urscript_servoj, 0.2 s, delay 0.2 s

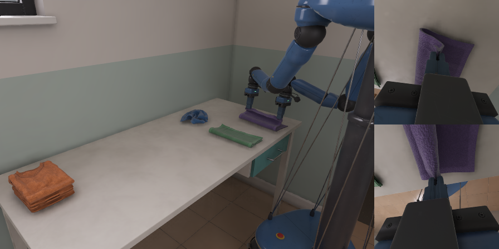R joints -32 4 106 9 -107 17, 386 16 882, -5 14 -99, 31 -94 -15, 4. L joints -16 35 61 -7 -100 37, 601 89 883, -5 13 -99, 36 -92 -14, 4. Torso joints 727. Base. Camera -803 1115 1484, 85 -35 -40, -38 -93 2
servoj([-0.5662, 0.0711, 1.8421, 0.1486, -1.8738, 0.2984]) # right
rq_move(244) # right
servoj([-0.2851, 0.6027, 1.0567, -0.1138, -1.7483, 0.6456]) # left
rq_move(245) # left
set_torso([0.727])
set_base([0.000, 0.000, 0.0000])

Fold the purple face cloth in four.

servoj([-0.4854, 0.0406, 1.7871, 0.1997, -1.7910, 0.2158]) # right
rq_move(255) # right
servoj([-0.3288, 0.6941, 0.8044, -0.1485, -1.6257, 0.7028]) # left
rq_move(255) # left
set_base([0.000, 0.000, 0.0002])
